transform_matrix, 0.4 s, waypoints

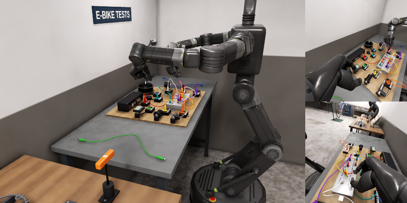R 405 -86 1006, -42 4 -90, 14 99 -2, 10, tips 15 29 124, 16 64 126, 6 44 74, -10 40 66, -21 39 59. L 429 404 1114, -29 -50 -82, -86 50 -1, 11, tips 15 -29 125, 15 -66 126, 6 -43 74, -10 -40 66, -22 -39 59. Base. Camera -20 1472 1421, 35 -87 -35, -93 -36 -2
right matrix: -0.895 0.137 -0.424 0.405 0.132 0.990 0.040 -0.086 0.425 -0.020 -0.905 1.006; gripper: 0.010; thumb: 0.015 0.029 0.124; index: 0.016 0.064 0.126; middle: 0.006 0.044 0.074; ring: -0.010 0.040 0.066; little: -0.021 0.039 0.059
left matrix: -0.414 -0.864 -0.288 0.429 -0.703 0.504 -0.502 0.404 0.578 -0.005 -0.816 1.114; gripper: 0.011; thumb: 0.015 -0.029 0.125; index: 0.015 -0.066 0.126; middle: 0.006 -0.043 0.074; ring: -0.010 -0.040 0.066; little: -0.022 -0.039 0.059
base: 0.000 0.000 0.000

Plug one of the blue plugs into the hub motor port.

right matrix: -0.892 0.138 -0.431 0.413 0.130 0.990 0.049 -0.095 0.434 -0.013 -0.901 1.002; index: 0.015 0.064 0.126
left matrix: -0.411 -0.862 -0.295 0.438 -0.707 0.506 -0.494 0.394 0.575 0.005 -0.818 1.114; thumb: 0.015 -0.028 0.125; index: 0.015 -0.065 0.125; little: -0.021 -0.039 0.059
base: 0.061 -0.064 0.000
